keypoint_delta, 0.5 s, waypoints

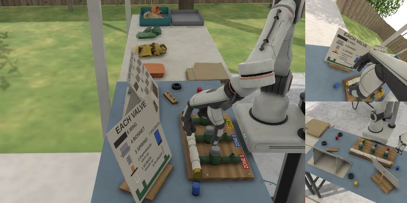R 154 599 798, 0 100 1, -73 -1 68, 67, tips 21 22 177, 34 110 178, 9 111 178, -14 57 94, -30 56 85. Base. Camera 1723, -1 51 86, 100 1 0

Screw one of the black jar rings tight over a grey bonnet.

R394427537503500508497501486t500500500i500500500m500499500r500500500l500500500 B500500500
